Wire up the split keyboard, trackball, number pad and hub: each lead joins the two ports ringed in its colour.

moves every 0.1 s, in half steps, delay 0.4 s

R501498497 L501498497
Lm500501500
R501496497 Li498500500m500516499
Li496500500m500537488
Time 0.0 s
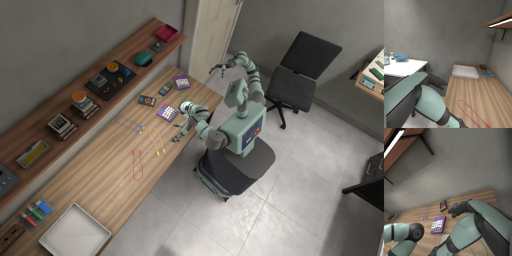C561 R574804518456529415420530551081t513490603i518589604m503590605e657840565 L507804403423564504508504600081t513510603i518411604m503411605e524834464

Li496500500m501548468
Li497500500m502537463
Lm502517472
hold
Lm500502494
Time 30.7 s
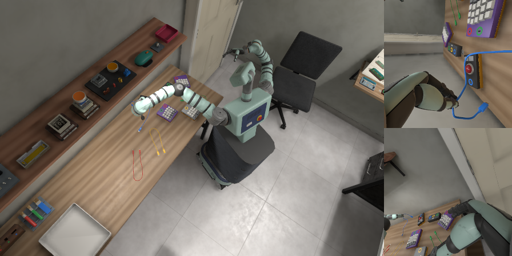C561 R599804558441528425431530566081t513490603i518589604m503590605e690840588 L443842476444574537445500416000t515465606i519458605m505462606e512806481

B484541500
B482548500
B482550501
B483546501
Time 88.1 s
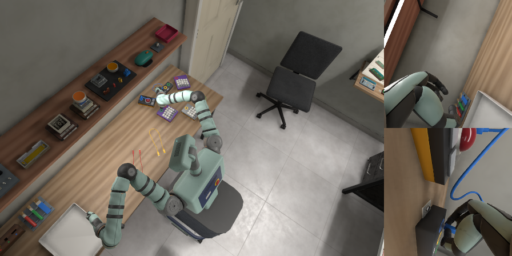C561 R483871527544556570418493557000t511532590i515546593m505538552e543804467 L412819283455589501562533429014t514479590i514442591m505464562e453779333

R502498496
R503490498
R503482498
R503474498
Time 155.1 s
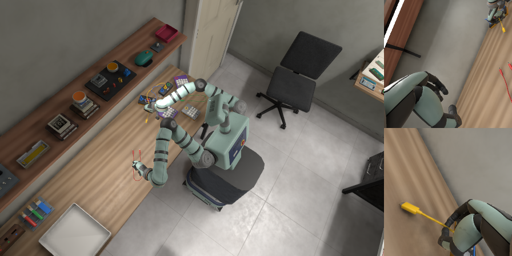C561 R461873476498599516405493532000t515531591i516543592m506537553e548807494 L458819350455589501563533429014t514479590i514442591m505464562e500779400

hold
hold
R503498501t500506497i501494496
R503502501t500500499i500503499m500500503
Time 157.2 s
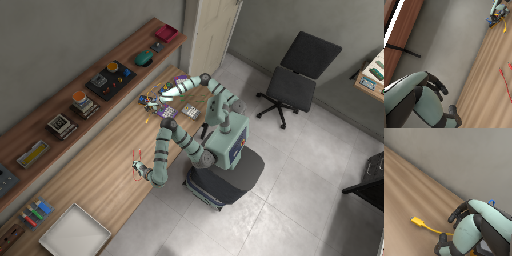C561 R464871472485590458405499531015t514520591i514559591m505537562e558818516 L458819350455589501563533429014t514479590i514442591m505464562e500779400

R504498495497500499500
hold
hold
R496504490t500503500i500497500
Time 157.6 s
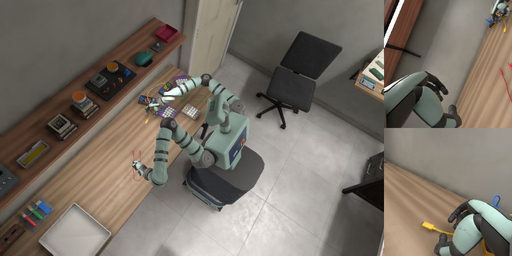C561 R465870468482581444405500530015t514520591i514559591m505537562e561824520 L458819350455589501563533429014t514479590i514442591m505464562e500779400

R490512480498502501500t500502499i500498499
R485518476495504503500t500502500i500498500
R484522475493504504500t500501499i500498499
R482526476494506501500t501504499i501496499m500500498
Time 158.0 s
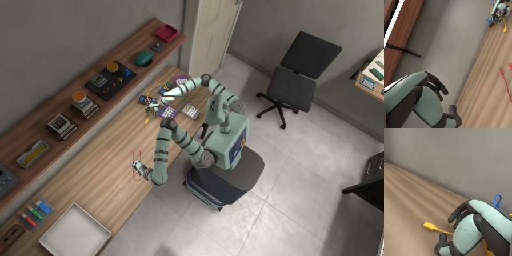C561 R465871468482581444405500530015t514520591i514559591m505537562e561824520 L458819350455589501563533429014t514479590i514442591m505464562e500779400

R486526478494506501500t500499500i500499500m500499500
R493520485t500502499i500497499m500500499
R499514494t500499501i500502501m500500501
R502508499
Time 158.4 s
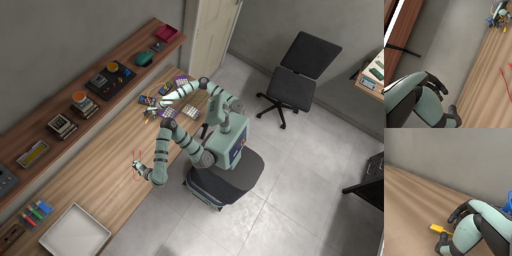C561 R461876462480578441405500533011t514523590i514556591m505537562e558828516 L458819350455589501563533429014t514479590i514442591m505464562e500779400

R503502501t500501501i500499501
Rt500504501i500496501
R504502500498500501500
Ri500495500
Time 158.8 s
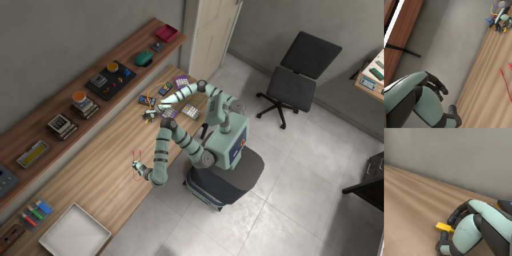C561 R459880460478577440406500535009t515524590i515555591m505537561e555833513 L458819350455589501563533429014t514479590i514442591m505464562e500779400

Rt499502500i500495500
Rt499502500i500495500
Rt499498500i500499500
R502502499498500501500t499501499i500498499
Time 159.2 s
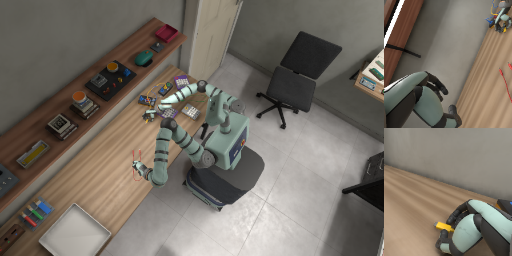C561 R459880460478576440406500535005t515527591i515553592m505537562e555833513 L458819350455589501563533429014t514479590i514442591m505464562e500779400

Rt500504497i501495497m500500497
R504494500t500508497i501493497
R504486500t500507497
R503474501t500506498m500500497
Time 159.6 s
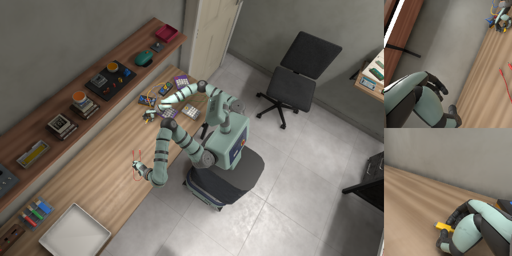C561 R459880460478576439406500535004t516527591i515550591m505537562e555834513 L458819350455589501563533429014t514479590i514442591m505464562e500779400

R504466500t500503499i501496499
R506460499i501497499m500500497
R504458500m500500497
R503470501
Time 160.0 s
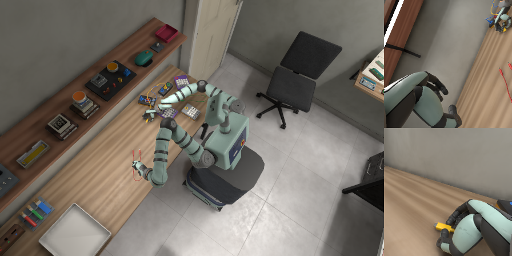C561 R459879460477576439406500535003t515528590i515549591m505537559e555833513 L458819350455589501563533429014t514479590i514442591m505464562e500779400

hold
hold
hold
R504476500t500504498i500495497m500501500
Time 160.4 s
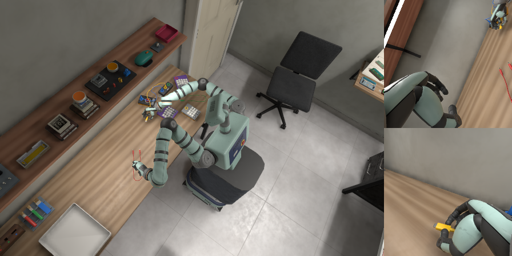C561 R459871460477576439406500535003t515528590i516549592m505537555e556829514 L458819350455589501563533429014t514479590i514442591m505464562e500778400

R504452500m500501499
R508426502t500505498
R513406501m500500499
R518400505
R523400507
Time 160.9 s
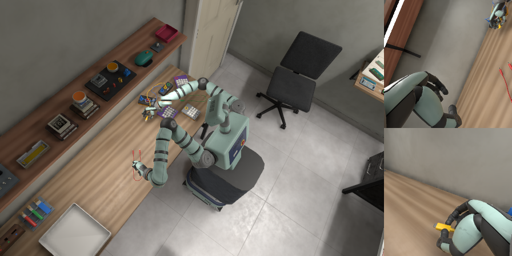C561 R459869460477576439406500535003t515528590i516549592m505537555e556827514 L458819350455589501563533429014t514479590i514442591m505464562e500779400

R528402511
R531408511
R528428511
R521452508
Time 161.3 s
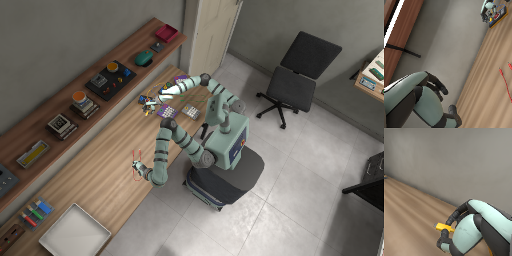C561 R461851460477576439406500535003t515527590i515549591m505537554e558816515 L458819350455589501563533429014t514479590i514442591m505464562e500778400

R512476504
hold
hold
hold
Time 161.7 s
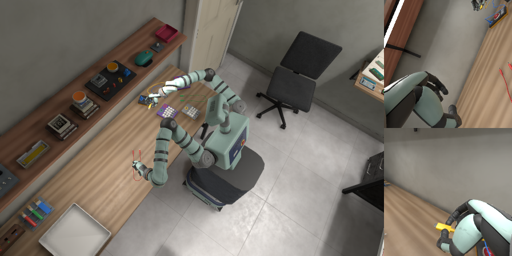C561 R466832463477576439406500535003t515527590i515549591m505537553e564806518 L458819350455589501563533429014t514479590i514442591m505464562e500779400

hold
B497494500
B492484500
B486474500
B481464500
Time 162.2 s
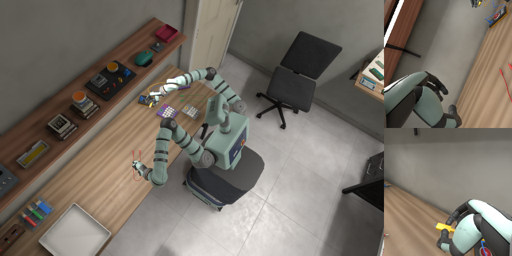C561 R467830463477576439406500534003t515527590i515549591m505537553e565805518 L458819350455589501563533429014t514479590i514442591m505464562e500779400

B476456500
B473450501
B471446501
B470444500
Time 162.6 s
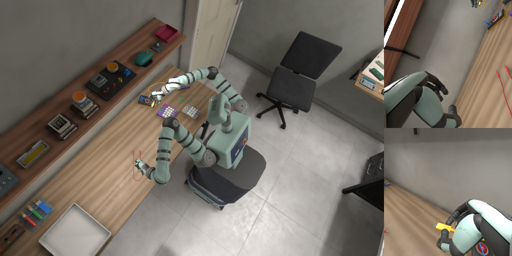C561 R473830466478576439406500535003t515527590i515549591m505537553e571805522 L463820353455589501563532429014t514479590i514442591m505464562e506778404

B470445500
B472448500
B475453500
B478459500
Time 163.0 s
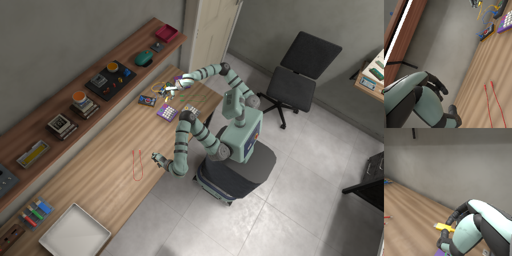C561 R495829478478576439406500534003t515527590i515549591m505537553e592805533 L486819364455589501563533429014t514479590i514442591m505464562e528778415

B483468500
B488478500
B494489500
hold
